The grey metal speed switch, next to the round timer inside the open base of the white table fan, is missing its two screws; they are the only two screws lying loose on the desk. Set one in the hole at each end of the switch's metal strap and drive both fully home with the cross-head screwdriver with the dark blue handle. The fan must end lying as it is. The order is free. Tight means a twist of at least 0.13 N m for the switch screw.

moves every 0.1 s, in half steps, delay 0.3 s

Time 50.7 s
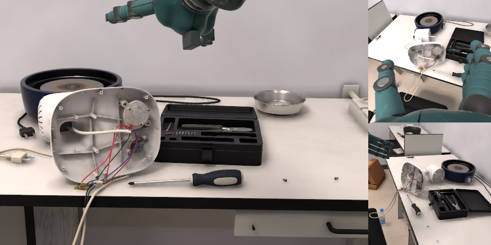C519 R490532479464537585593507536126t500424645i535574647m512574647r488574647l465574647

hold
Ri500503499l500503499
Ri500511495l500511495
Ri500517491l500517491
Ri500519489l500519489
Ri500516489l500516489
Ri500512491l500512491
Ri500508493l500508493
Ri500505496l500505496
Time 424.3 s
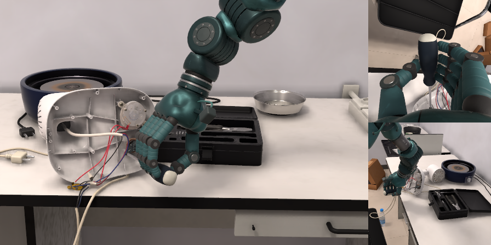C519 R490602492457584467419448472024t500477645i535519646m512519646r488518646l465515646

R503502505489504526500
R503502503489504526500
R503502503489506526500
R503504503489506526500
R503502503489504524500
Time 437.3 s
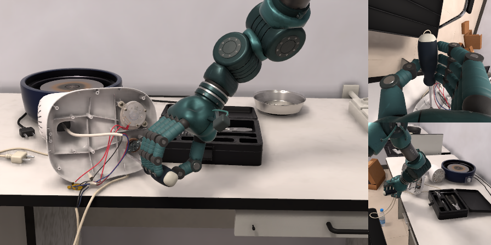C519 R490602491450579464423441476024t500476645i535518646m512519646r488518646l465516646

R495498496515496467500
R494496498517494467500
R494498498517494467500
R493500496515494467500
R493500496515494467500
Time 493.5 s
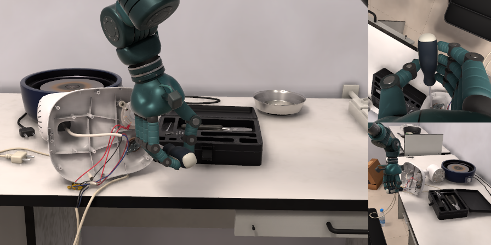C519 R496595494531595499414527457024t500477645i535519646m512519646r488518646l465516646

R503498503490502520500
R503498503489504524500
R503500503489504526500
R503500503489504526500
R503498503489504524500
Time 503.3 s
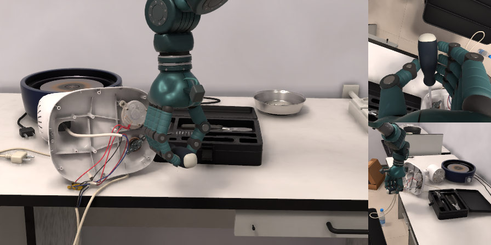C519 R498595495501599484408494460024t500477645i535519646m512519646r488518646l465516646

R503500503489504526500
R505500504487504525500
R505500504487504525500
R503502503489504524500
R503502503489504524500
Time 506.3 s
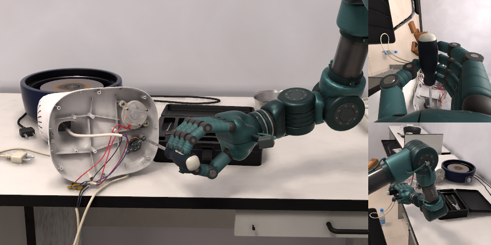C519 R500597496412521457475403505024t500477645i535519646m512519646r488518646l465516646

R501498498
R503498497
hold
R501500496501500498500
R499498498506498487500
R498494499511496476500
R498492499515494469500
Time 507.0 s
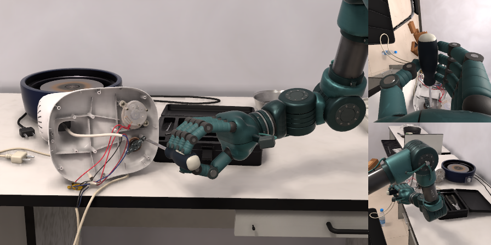C519 R501597496412521457475403505024t500477645i535519646m512519646r488518646l465516646

R498494499515494467500
R496494499515494467500
R496494499515494467500
R496494499515494467500
R496494499515494467500
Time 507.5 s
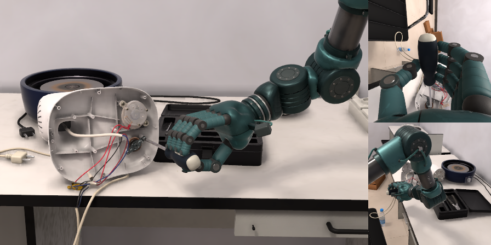C519 R500596495422545457453412494024t500477645i535519646m512519646r488518646l465516646

R496494499515496467500
R496494499517496467500
R494494498517494467500
R494494498515494467500
R494496498515494467500
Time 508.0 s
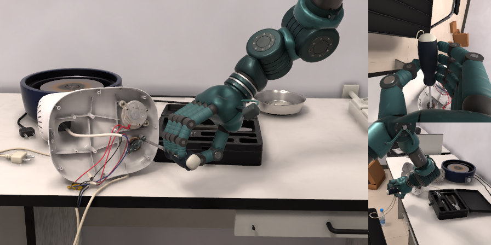C519 R500595495443573462429433479024t500477645i535519646m512519646r488518646l465516646

R494496498515494467500
R494496498515496467500
R494496498515496467500
R494498498515494467500
R493498496515494467500
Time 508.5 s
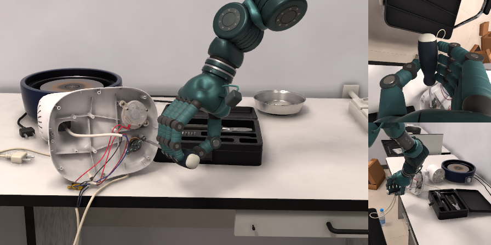C519 R499595495469590471414460468024t500477645i535519646m512519646r488518646l465516646

R493498496517494467500
R493500496517494467500
R494500498515494467500
R494502498515494467500
R493502496515494467500
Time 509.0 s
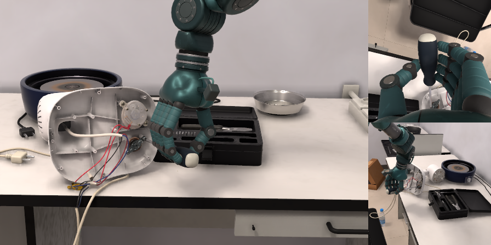C519 R498594494495598482409488461024t500477645i535518646m512519646r488518646l465516646

R493502496515494467500
R493502496515494467500
R495502496515494469500
R495502496510496478500
hold
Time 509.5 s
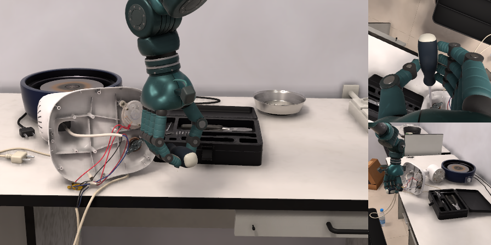C519 R497594494526596496412522457024t500477645i535518646m512519646r488518646l465516646

hold
hold
hold
hold
hold
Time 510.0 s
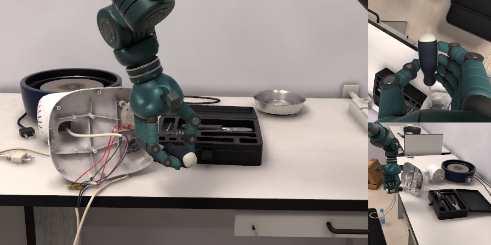C519 R497595494536593501416533457024t500477645i535518646m512519646r488518646l465516646

R501500502
hold
R499498504
hold
R499500502
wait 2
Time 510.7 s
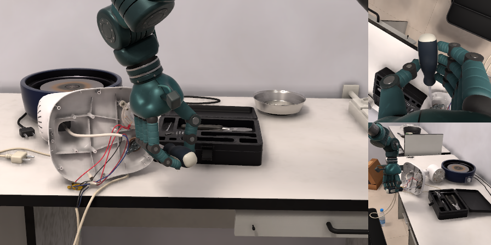C519 R497595494536593501416533457024t500477645i535518646m512519646r488518646l465516646

hold
R499500502
R499500504
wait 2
R499498504498502506500
R501498504497502512500
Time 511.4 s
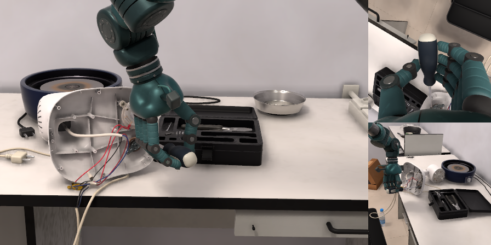C519 R497595495536593501416533457024t500477645i535518646m512519646r488518646l465516646

R501498504494502515500
R501500502493502517500
R501500502493502517500
R503498503491504518500l500491497
R503498503490504520500
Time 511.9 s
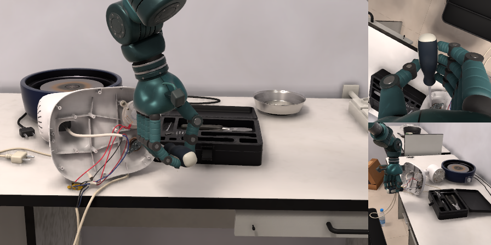C519 R497595495527596497413523457024t500477645i535519646m512519646r488518646l465516646

R503498503489504524500
R503498503489502526500
R503500503489504526500
R503498503489504524500
R503498503487504523500
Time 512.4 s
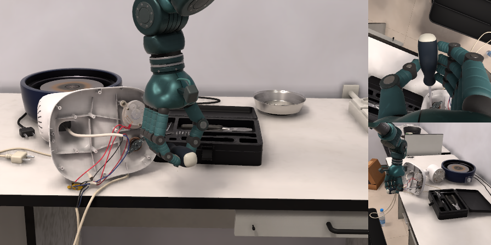C519 R498595495509599488409504459024t500477645i535519646m512519646r488518646l465516646

R503498503487504525500
R503500503489504526500
R503500503489504524500
R505500504489502524500
R505500504489502526500
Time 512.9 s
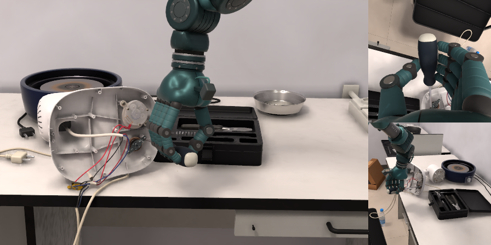C519 R498595496486596478409478464024t500477645i535519646m512519646r488518646l465516646

R503502503489504526500
R503502503489504524500
R503500503489504524500
R503500503489504526500
R503502503489502526500
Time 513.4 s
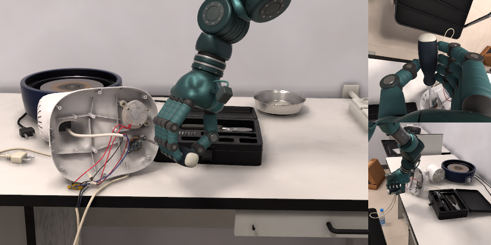C519 R499595496465589470415457470024t500477645i535519646m512519646r488518646l465516646

R503502503489502524500
R503502503489504524500
R504504501489504526500
R504504501489504526500
R501504502489504524500
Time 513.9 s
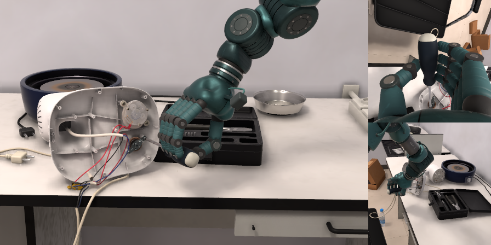C519 R499595496448578464424439477024t500477645i535519646m512519646r488518646l465516646

R501502502489504524500
R503504503489502524500
R503504503489502524500
R502504501489504524500
R502504501489504526500
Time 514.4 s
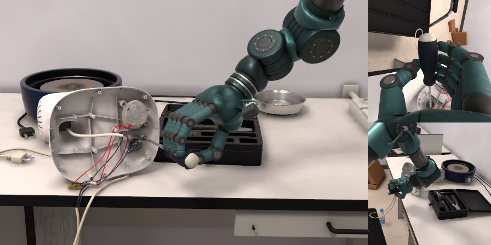C519 R500596496431559459440421487024t500477645i535519646m512519646r488518646l465516646

R502504501489504526500
R501504502489504524500
R501504502489502524500
R502504501489502524500
R502506501489504524500
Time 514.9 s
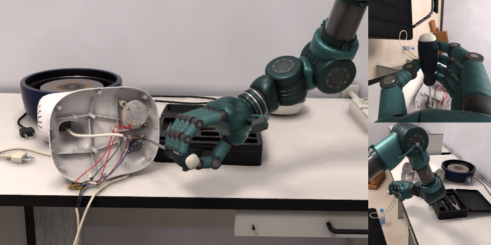C519 R500596496419541457456410496024t500477645i535519646m512519646r488518646l465516646

R502504501489504524500
hold
R500502500498500506500
hold
hold
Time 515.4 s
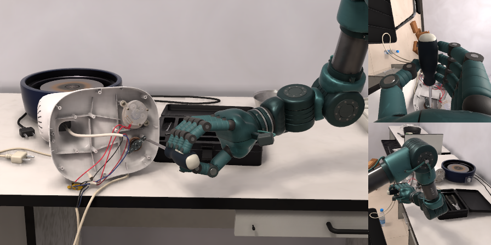C519 R501597496412521457474404505024t500477645i535519646m512519646r488518646l465516646

hold
R501500498
R503498497
R503498497
R502498499501498498500
R501498498506498487500
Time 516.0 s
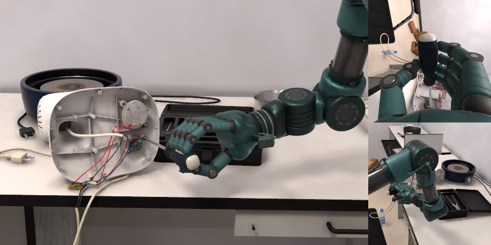C519 R501597496412521457475403505024t500477645i535519646m512519646r488518646l465516646

R498496499513496477500
R496494499515494469500
R496494499515494467500
R498492499515494467500
R498494499515496467500
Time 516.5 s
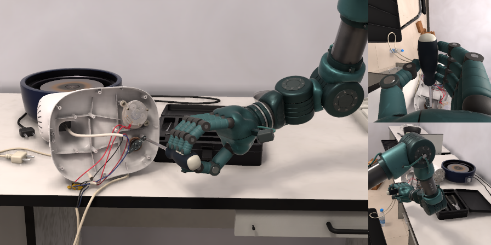C519 R501596496419539456458409497024t500477645i535519646m512519646r488518646l465516646

R496494499515496467500
R496494499515494467500
R496494499515494467500
R496494499515494467500
R494494498515494467500
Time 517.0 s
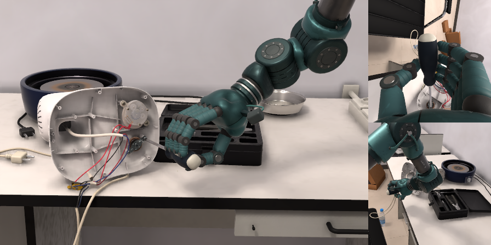C519 R500596495434563459437424484024t500477645i535519646m512519646r488518646l465516646

R494496498515496467500
R494496498517496467500
R494496498517494467500
R494496498515494467500
R494498498515494467500
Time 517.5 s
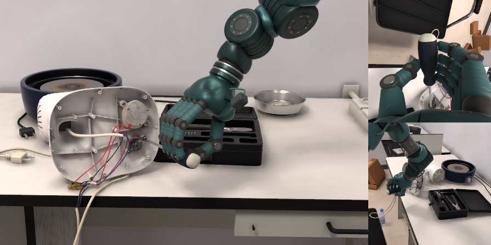C519 R500595495458585467419449472024t500477645i535519646m512519646r488518646l465516646

R494496498515494467500
R493498496515494467500
R493498496515496467500
R493500496515496467500
R495500496515494467500
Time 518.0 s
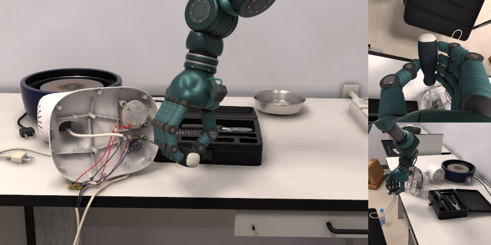C519 R499595495486596478410479463024t500477645i535519646m512519646r488518646l465516646

R494502498515494467500
R492502498515494467500
R493502496517494467500
R493502496517494467500
R495502496515494469500
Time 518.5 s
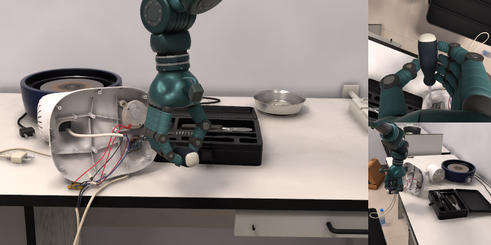C519 R498595495515598490410510458024t500477645i535519646m512519646r488518646l465516646

R497502497510496480500
R498502499505498491500
hold
hold
R500500500
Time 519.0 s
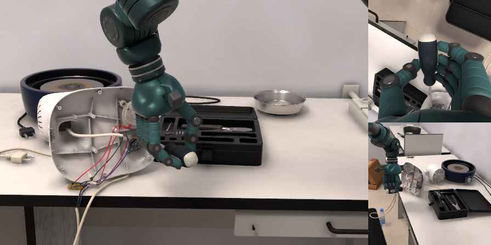C519 R497594494535594501415532457024t500477645i535519646m512519646r488518646l465516646

R502498501
R504496501499498498500
R506494502499494496500
R506494502498492493500
R508492502498492491500
R510492503498492491500
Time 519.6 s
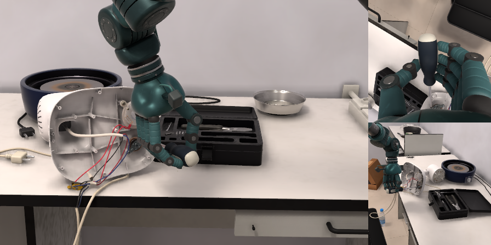C519 R498594494537593501417534455024t500477645i535519646m512519646r488518646l465516646

R509492505500492492500
R507492504500492492500
R505494504500494494500
R503496503499496496500
hold
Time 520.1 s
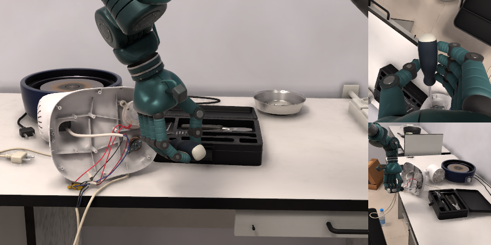C519 R500592495543590503423539449024t500477645i535519646m512519646r488518646l465516646

hold
hold
R499500502
R499500504
R499500504
R499500502
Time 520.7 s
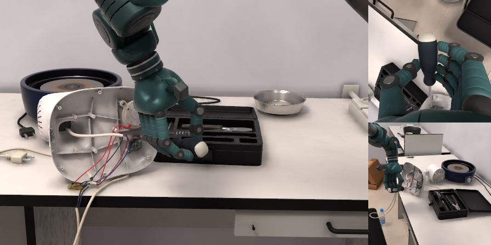C519 R501591496545589503425540448024t500477645i535519646m512519646r488518646l465516646

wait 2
R499500502
R499500504
R499500504
R499500504
hold
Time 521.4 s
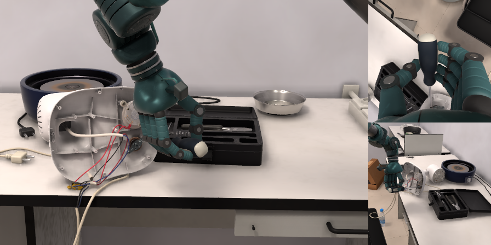C519 R500592497545589503425540448024t500477645i535519646m512519646r488518646l465516646

R499500502
hold
hold
R499498502497500503500
R499498502493502509500
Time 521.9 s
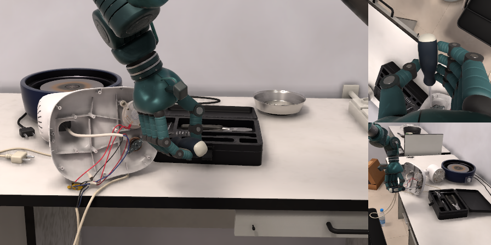C519 R500592497545589503425540448024t500477645i535519646m512519646r488518646l465516646

R501498504492504512500
R503498505492504514500
R503500503491504516500
R503498503491504518500
R501498502488506520500
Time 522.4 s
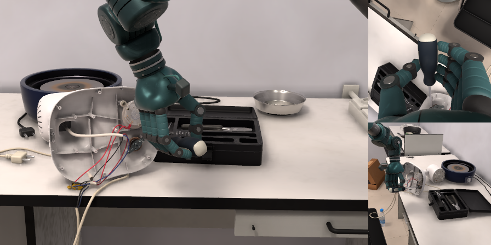C519 R500592498540592499422533447024t500477645i535519646m512519646r488518646l465516646

R503498505488506522500
R503498505487506523500
R503498505487506523500
R503500505485506523500
R503500505485506525500
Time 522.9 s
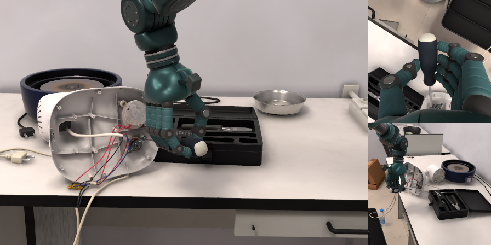C519 R501592498524597489416515448024t500477645i535519646m512519646r488518646l465516646

R503500505487506525500
R503500505487506523500
R503502505485506523500
R503502505485506523500
R503500505487506523500
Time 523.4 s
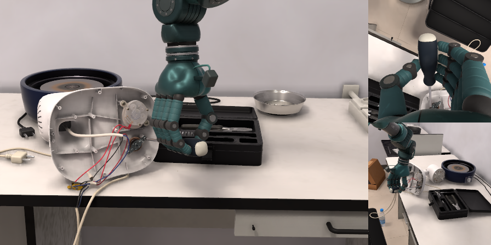C519 R501592498503597477412491452024t500477645i535519646m512519646r488518646l465516646

R503500505487506523500
R503502505487506523500
R503502505487506523500
R503502505485506523500
R503502505485506523500
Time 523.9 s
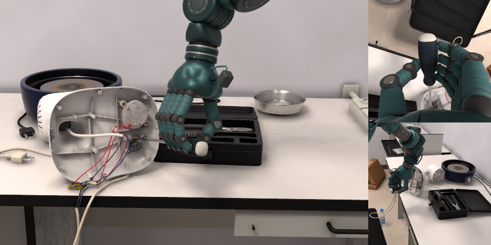C519 R502592499483593466414469459024t500477645i535519646m512519646r488518646l465516646

R503502505487506523500
R503502505487506523500
R503502505487506523500
R503504505487506523500
R503504505487506523500
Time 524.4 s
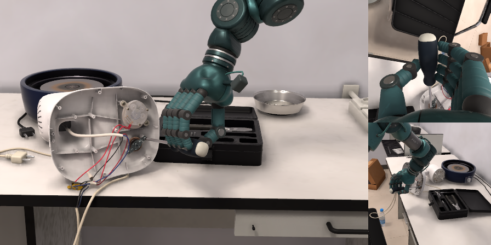C519 R502592499461582457421446470024t500477645i535519646m512519646r488518646l465516646

R503504505487504523500
R503504505487504523500
R503504505487506523500
R503504505487506523500
R501506504485506523500
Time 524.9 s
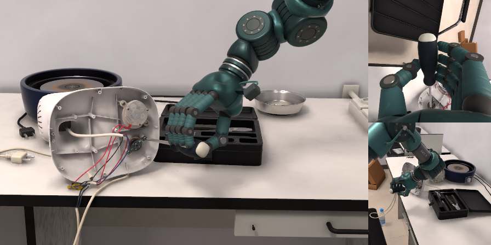C519 R503592499444567451433429480024t500477645i535519646m512519646r488518646l465516646

R501504504487506523500
R503504505487506523500
R501506502487506523500
R501506502487506523500
R501504502487506523500
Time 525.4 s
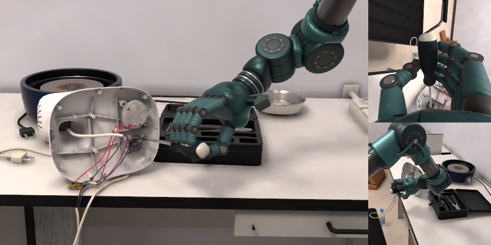C519 R504593499431550448446416491024t500477645i535519646m512519646r488518646l465516646

R501504502487506523500
R501504502492504514500
hold
R499500504499500502500
hold
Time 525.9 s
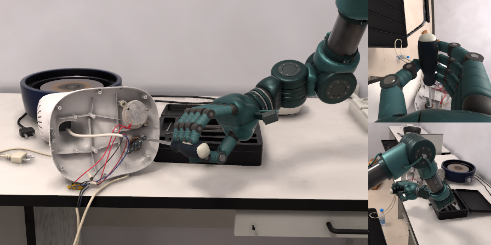C519 R504594499421530447463407503024t500477645i535519646m512519646r488518646l465516646

hold
hold
hold
R500500500
R502500499
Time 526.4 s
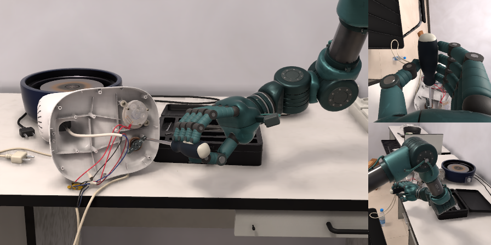C519 R504593499420528447464407504024t500477645i535519646m512519646r488518646l465516646

R503500497
R501500496502498499500
R499498498508496488500
R499494498513494477500
R496492499516492471500
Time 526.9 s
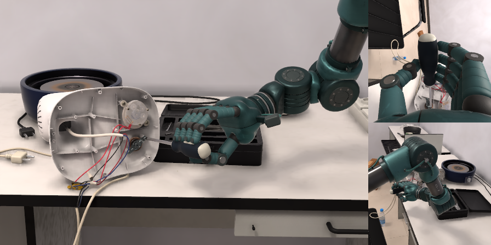C519 R504593499420529447464407504024t500477645i535519646m512519646r488518646l465516646

R496494499519492470500
R496494499519492470500
R496494499519492470500
R496494499519492468500
R496494499519492468500
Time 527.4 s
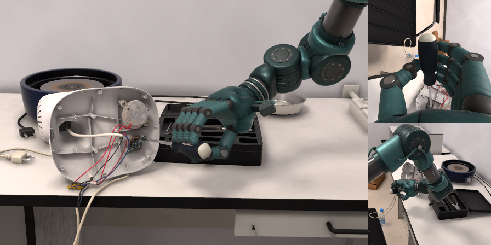C519 R504593499434554448443419488024t500477645i535519646m512519646r488518646l465516646

R494494498519492468500
R494496498519494470500
R494494498519494470500
R494494498519492470500
R494496498517492469500
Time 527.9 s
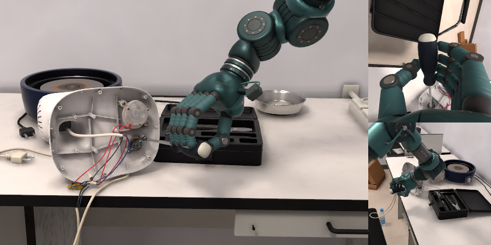C519 R503592498454576454426438474024t500477645i535519646m512519646r488518646l465516646

R495496496517492469500
R495498496519492468500
R495496496519492468500
R493498496519492470500
R493500496519492470500
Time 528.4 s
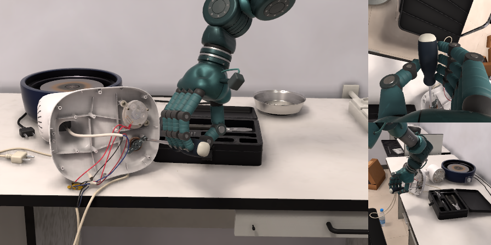C519 R503592498482592466414468460024t500477645i535519646m512519646r488518646l465516646

R493500496519492470500
R495498496519492470500
R495500496519492468500
R493500496519490468500
R493502496519490468500
